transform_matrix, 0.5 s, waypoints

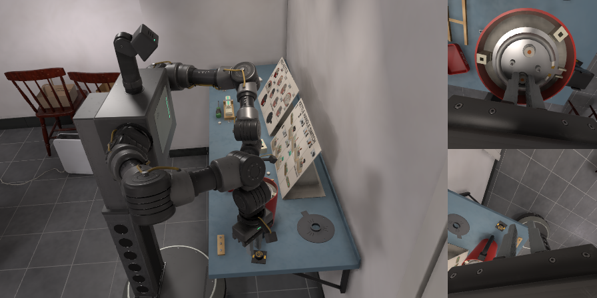R 454 -474 343, 0 1 -100, -70 -72 0, 20. L 449 -65 178, 0 0 -100, 8 -100 0, 14. Base. Camera 473 -1154 1219, -9 79 -61, 100 5 -7
right matrix: 0.715 -0.699 -0.001 0.454 -0.699 -0.715 0.007 -0.474 -0.006 -0.004 -1.000 0.343; gripper: 0.020
left matrix: 0.996 0.084 0.000 0.449 0.084 -0.996 0.001 -0.065 0.000 -0.001 -1.000 0.178; gripper: 0.014
base: 0.000 0.000 0.000

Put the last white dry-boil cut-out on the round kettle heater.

left matrix: 0.996 0.092 0.000 0.449 0.092 -0.996 0.004 -0.065 0.000 -0.004 -1.000 0.175; gripper: 0.008
